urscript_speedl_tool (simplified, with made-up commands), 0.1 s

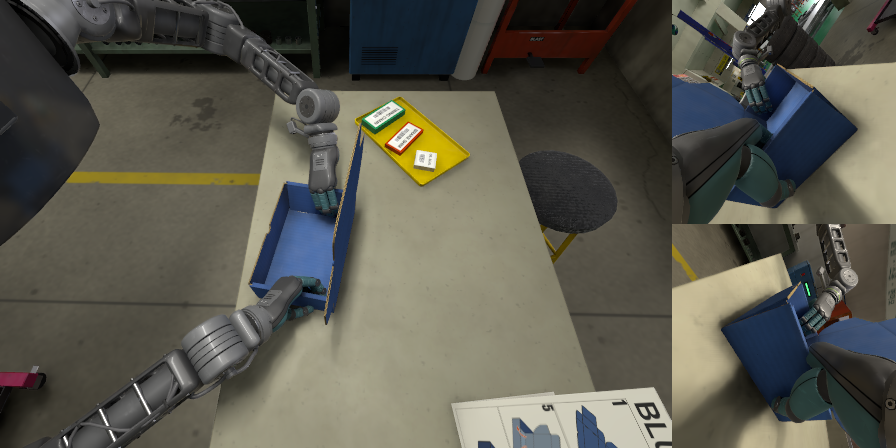R -63 640 175, 58 81 -1, 19 -12 97, 5, tips 20 42 124, 21 62 124, 4 63 125, -13 65 121. L -22 640 426, 30 94 -17, 19 12 97, 20, tips 16 -36 123, 21 -72 125, 4 -71 125, -12 -70 121. Base. Camera 667, -2 87 50, 100 2 0

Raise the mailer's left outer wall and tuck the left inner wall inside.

right: speedl(in_tool([0.000, 0.000, 0.000, 0.00, 0.00, 0.00]), a=5)
right: rq_move(255)
right: set_thumb([0.000, 0.000, 0.000])
right: set_index([0.000, 0.000, 0.000])
right: set_middle([0.000, 0.000, 0.000])
right: set_ring([0.000, 0.000, 0.000])
left: speedl(in_tool([0.007, 0.004, -0.003, 0.24, 0.01, -0.07]), a=5)
left: rq_move(241)
left: set_thumb([0.000, 0.000, 0.000])
left: set_index([0.000, 0.000, 0.000])
left: set_middle([0.000, 0.000, 0.000])
left: set_ring([0.000, 0.000, 0.000])
set_base([0.000, 0.000, 0.00])
